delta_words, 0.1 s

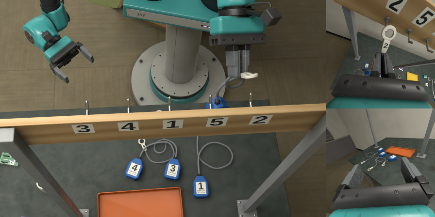R -246 1161 678, 72 3 -70, -70 1 -72, 94. L 161 717 415, 5 53 -85, -97 -18 -17, 5. Camera 1379, 2 91 42, 100 -2 0

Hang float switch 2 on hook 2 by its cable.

R right 0 L right 1 down 7 near 7 tipaway 0 close 5
